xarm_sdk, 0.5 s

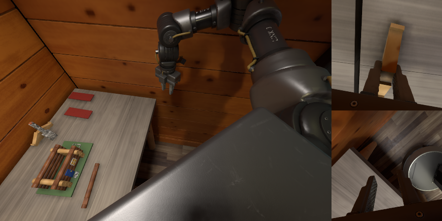R 509 -298 1007, 0 0 -100, -94 -34 0, 36. L 222 701 834, 0 1 -100, 69 -73 -1, 20. Base. Camera 111 -38 1501, 49 -31 -82, -53 -85 0
right.set_servo_cartesian([509.1, -297.7, 1007.1, 179.9, 0.1, -70.4])
right.set_gripper_position(276)
left.set_servo_cartesian([221.6, 701.0, 833.6, -179.7, -0.3, 43.5])
left.set_gripper_position(151)
base.move(0.0, 0.0, 0.0)

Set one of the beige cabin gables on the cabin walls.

left.set_servo_cartesian([244.5, 661.5, 870.4, -179.7, -0.3, 44.3])
left.set_gripper_position(91)
base.move(0.1, 0.0, 0.0)
